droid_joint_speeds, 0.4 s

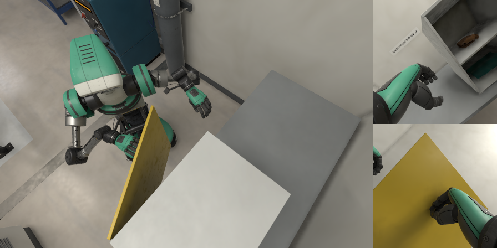R joints 78 23 -45 120 29 -55 40, 523 92 1200, 60 56 -57, 42 38 82, 0, tips 15 43 123, 21 53 125, 4 51 124, -13 51 122, -28 53 109. L joints 34 69 30 130 59 -99 33, 441 404 1165, 41 11 -91, -88 -23 -42, 46, tips 14 -16 124, 21 -78 125, 4 -78 125, -12 -78 122, -28 -80 109. Torso joints 190. Base. Camera 819 210 1993, -39 12 -91, 39 92 -5

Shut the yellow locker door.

[0.27, -0.53, -0.30, -0.75, -0.51, 0.04, 0.22, 1.00, 0.000, 0.000, 0.000, 0.000, 0.000, 0.000, 0.000, 0.000, 0.000, 0.000, 0.000, 0.000, 0.000, 0.000, 0.000, 0.00, 0.00, 0.00, 0.00, 0.00, 0.00, 0.00, 0.52, 0.000, 0.000, 0.000, 0.000, 0.000, 0.000, 0.000, 0.000, 0.000, 0.000, 0.000, 0.000, 0.000, 0.000, 0.000, 0.001, 0.000, 0.000, 0.000]
